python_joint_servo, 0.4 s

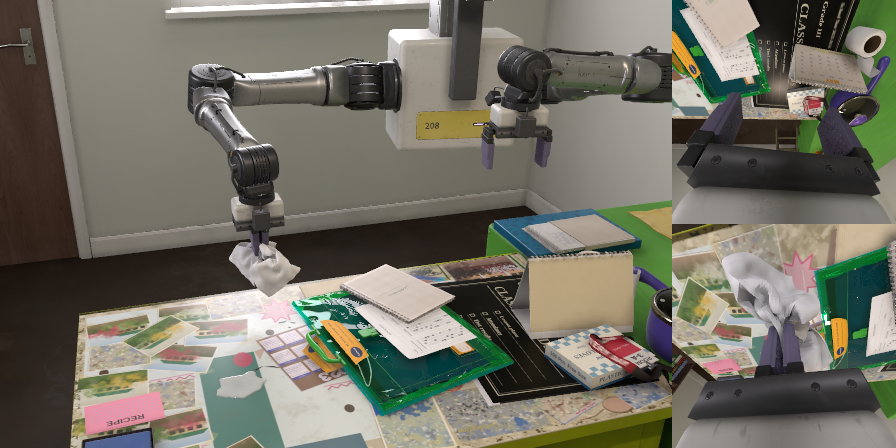R joints 111 76 -122 100 93 -78 13, 457 -498 925, -1 1 -100, -17 99 1, 4. L joints 103 14 -86 89 103 -97 76, 506 -8 1107, 0 0 -100, 0 100 0, 94. Torso joints 286. Base. Camera 1746 -487 1549, -91 10 -41, 11 99 0
right.servo_j([1.929, 1.330, -2.130, 1.752, 1.626, -1.356, 0.218])
right.gripper.move(0.004)
left.servo_j([1.802, 0.251, -1.498, 1.560, 1.795, -1.701, 1.332])
left.gripper.move(0.094)
torso.move(0.286)
base.move(0.000, 0.000, 0.000)

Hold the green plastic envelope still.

right.servo_j([1.914, 1.348, -2.114, 1.666, 1.629, -1.363, 0.119])
